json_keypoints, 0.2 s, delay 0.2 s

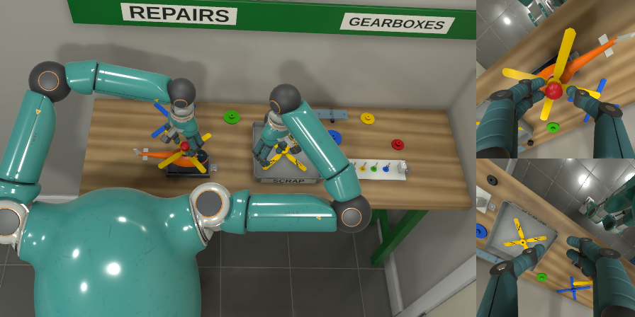R 263 -402 194, 0 0 -100, -54 84 0, 34, tips 0 -26 146, 12 25 147, -12 25 147. L 350 -171 122, 0 -1 -100, 67 74 0, 33, tips 0 26 145, 12 -25 146, -12 -25 147. Base. Camera -440 -170 1342, 51 -10 -85, -9 -99 7
{"right": {"points": [263.4, -402.4, 314.2, 277.6, -424.4, 194.1, 248.6, -379.4, 194.3], "thumb": [0.0, -25.8, 145.8], "index": [11.5, 25.1, 146.9], "middle": [-11.5, 24.7, 147.0]}, "left": {"points": [349.3, -169.9, 242.0, 367.8, -150.9, 122.0, 332.0, -190.6, 122.1], "thumb": [0.0, 25.5, 144.9], "index": [11.5, -24.9, 146.4], "middle": [-11.5, -25.2, 146.9]}, "base": [0.0, 0.0, 0.000]}

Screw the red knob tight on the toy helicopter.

{"right": {"points": [263.5, -402.4, 314.2, 277.8, -424.6, 194.1, 248.5, -379.2, 194.3], "thumb": [0.0, -26.7, 145.8], "index": [11.5, 25.2, 146.9], "middle": [-11.5, 25.6, 147.0]}, "left": {"points": [349.1, -170.2, 242.3, 365.6, -152.4, 122.3, 334.7, -189.5, 122.3], "thumb": [0.0, 22.5, 145.0], "index": [11.5, -20.9, 146.4], "middle": [-11.5, -20.2, 145.9]}, "base": [-0.1, 0.0, 0.000]}
